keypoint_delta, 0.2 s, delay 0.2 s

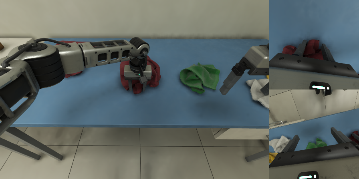R 315 257 231, 0 100 0, -100 0 0, 110. L 13 430 396, 0 100 0, -100 0 2, 52. Base. Head 0 48. Camera 1263, 0 74 67, 100 0 0

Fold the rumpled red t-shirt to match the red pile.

R500500500 L500519500500501502500501502 B500500500 E500500
